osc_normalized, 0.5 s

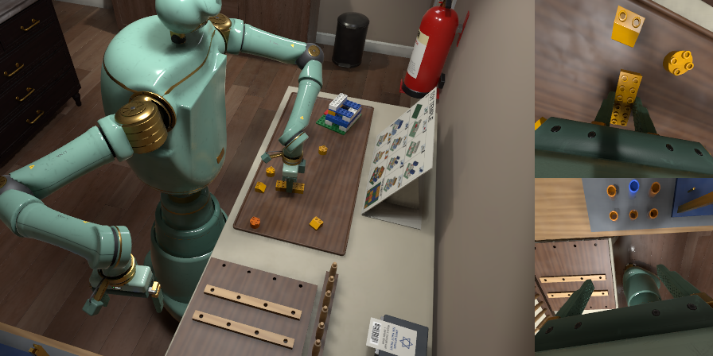R 158 -563 225, 0 0 -100, -99 -17 0, 110. L 368 68 27, 1 1 -100, -13 99 1, 31. Base. Camera 546 -927 1091, -18 68 -72, 96 28 2

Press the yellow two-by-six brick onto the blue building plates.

[0.000, 0.000, 0.000, 0.000, 0.000, 0.000, -1.00, 0.089, 0.250, 0.162, 0.000, -0.001, 0.202, 0.99, 0.000, 0.000, 0.000]
